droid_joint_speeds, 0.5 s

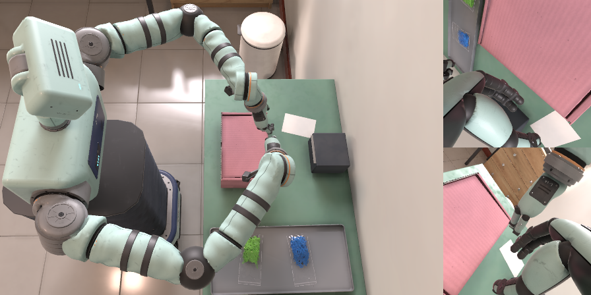R joints 86 39 -62 77 118 -70 -22, 581 -8 187, 17 3 -99, 3 100 3, 40, tips 13 13 104, 18 65 105, 4 66 105. L joints 78 48 -61 98 87 -89 -8, 585 136 151, 47 47 -74, -13 87 47, 41, tips 12 -12 104, 18 -66 106, 4 -66 105. Torso joints 217. Camera 421 -373 1152, 1 38 -93, 100 -2 1

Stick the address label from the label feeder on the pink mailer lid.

[0.00, 0.00, 0.00, 0.00, 0.00, 0.00, 0.00, 0.50, 0.000, 0.000, 0.000, 0.000, 0.000, 0.000, 0.000, 0.000, 0.000, -0.07, -0.04, 0.07, -0.31, -0.07, 0.16, 0.37, 0.49, 0.000, 0.000, 0.000, 0.000, 0.000, 0.000, 0.000, 0.000, 0.000, 0.000]
